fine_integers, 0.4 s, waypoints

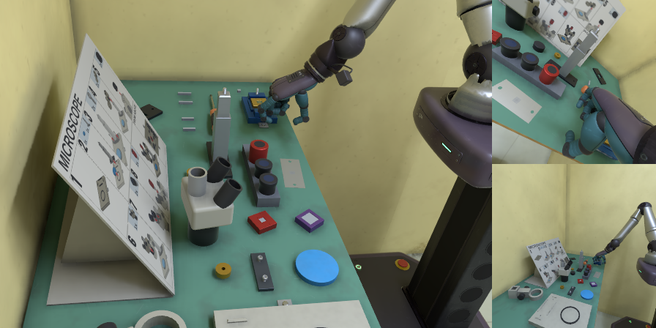R 432 -135 52, 1 -1 -100, 100 -3 2, 31, tips 15 15 108, 16 79 109, 7 43 74, -10 40 66, -22 39 60. Base. Camera 727 803 637, -19 -79 -59, -98 16 10
43156,-13478,5231,22369,21799,46,3135,1540,1472,10825,1553,7904,10913,658,4310,7415,-978,4044,6577,-2164,3873,5993,0,0,0

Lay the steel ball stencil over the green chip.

41997,-6739,1802,22193,22029,-182,3121,1522,1464,10866,1558,7887,10908,657,4311,7427,-984,3968,6528,-2143,3866,5994,18,23,8
